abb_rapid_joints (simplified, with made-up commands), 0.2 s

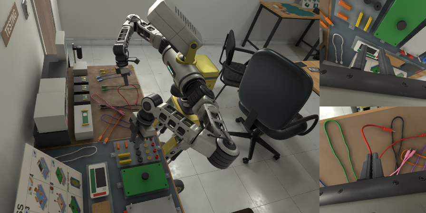R joints 99 65 -104 132 -77 76 -116, 285 -185 99, -18 21 -96, 2 98 21, 3. L joints 118 78 -104 133 -91 91 -111, 354 299 185, 25 6 -97, -25 97 0, 26. Torso joints 366. Base. Camera 523 797 902, -32 -65 -69, -94 30 15
T_ROB_R: MoveAbsJ [99.0,65.0,-104.1,132.4,-76.6,76.3,-115.7], v10, fine, tool0;
T_ROB_R: g_MoveTo 2.9;
T_ROB_L: MoveAbsJ [118.4,78.2,-104.1,133.3,-90.5,90.7,-111.0], v10, fine, tool0;
T_ROB_L: g_MoveTo 26.3;
Set_torso [366.1];
Set_base [0.0,0.0,0.0];

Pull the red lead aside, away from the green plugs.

T_ROB_R: MoveAbsJ [95.6,70.2,-107.8,134.6,-83.2,77.1,-117.7], v300, fine, tool0;
T_ROB_R: g_MoveTo 0.0;
T_ROB_L: MoveAbsJ [118.4,78.2,-104.2,133.4,-90.6,90.7,-110.9], v10, fine, tool0;
Set_base [-0.1,0.0,0.0];
